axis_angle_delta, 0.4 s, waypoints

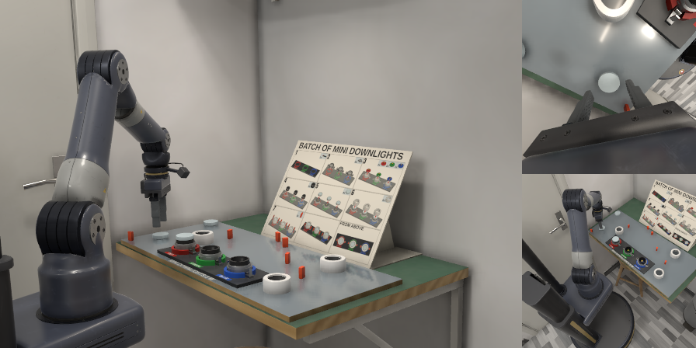R 484 205 65, 0 -1 -100, -84 -55 1, 62. Base. Camera -649 -1051 453, 78 61 -16, 61 -79 -3

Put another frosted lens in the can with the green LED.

position: -0.1 0.0 -3.6
base: 0.0 0.0 0.0
